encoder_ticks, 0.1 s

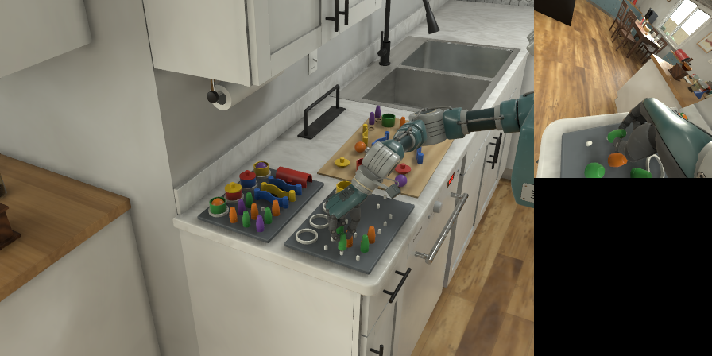R joints 72 -3 -81 90 47 -71 43, 458 281 74, 1 0 -100, 64 77 1, 6, tips 15 32 124, 16 60 125, 6 45 63, -10 43 56, -22 41 51. Torso joints 736. Base. Camera -31 1332 955, 48 -71 -52, -84 -53 -5
2871,2011,1123,3077,2584,1238,2535,6,15,32,124,16,60,125,6,45,63,-10,43,56,-22,41,51,736,0,0,2048

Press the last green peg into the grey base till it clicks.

2873,2012,1119,3077,2585,1242,2537,0,16,42,121,17,51,122,6,45,63,-10,42,56,-21,41,51,736,0,0,2048
